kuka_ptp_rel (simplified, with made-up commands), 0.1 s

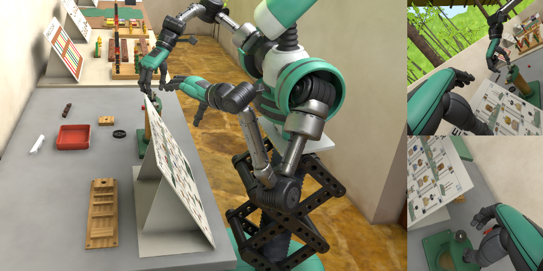R joints 135 49 -112 117 97 -52 29, 472 -67 1058, 0 0 -100, 77 64 0, 44, tips 15 17 124, 23 76 125, 6 76 125, -10 40 66, -22 39 59. L joints 29 26 25 129 92 -94 -20, 410 206 1118, 31 -52 -80, -41 69 -60, 96, tips 15 12 123, 21 -106 124, 4 -106 125, -13 -107 122, -28 -104 102. Torso joints 231. Base. Camera 578 1174 1536, -20 -86 -46, -98 19 7

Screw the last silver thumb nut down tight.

R: PTP_REL {A1 -1.34, A2 0.03, A3 0.46, A4 -0.48, A5 1.04, A6 0.62, A7 -3.53}
R: GRIP(44.4)
